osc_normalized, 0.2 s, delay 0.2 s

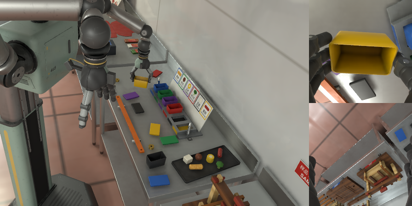R 456 -310 548, 0 0 -100, 0 100 0, 126, tips 0 -75 145, 23 74 147, 0 74 147, -23 74 147. L 287 606 100, 0 0 -100, 99 17 0, 81, tips 0 53 145, 23 -46 147, 0 -46 147, -23 -46 147. Base. Camera 797 -956 1101, -20 79 -58, 94 32 11

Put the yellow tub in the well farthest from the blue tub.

[-0.001, -0.002, 0.000, 0.000, 0.000, 0.000, -1.00, 0.000, 0.000, 0.000, 0.000, 0.000, 0.000, 0.000, 0.000, 0.000, 0.000, 0.000, 0.000, 0.203, -0.263, 0.050, -0.009, 0.002, 0.108, -0.04, 0.000, 0.000, 0.000, 0.000, 0.000, 0.000, 0.000, 0.000, 0.000, 0.000, 0.000, 0.000, 0.000, 0.000, 0.000]
